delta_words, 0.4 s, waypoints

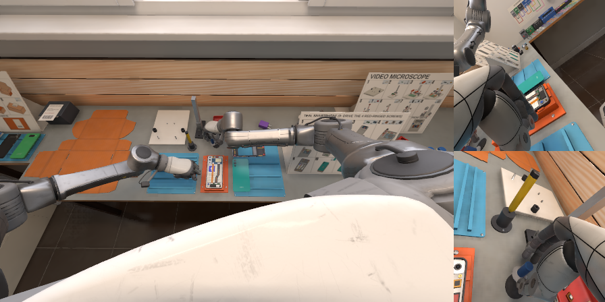R -74 716 474, 0 100 0, -83 0 57, 32, tips 15 26 134, 25 74 136, 7 75 135, -11 43 72. L -139 688 258, 30 95 1, -95 30 0, 0, tips 23 -48 87, 19 -51 134, 6 -47 80, -11 -44 71. Base. Head -18 60. Camera 744, 0 87 50, 100 0 0

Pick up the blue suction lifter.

R right 0 close 12t500504500i500491500m500492500r500499499 Lt500500500i500499500m500500500r500500500 B500500500 E501500
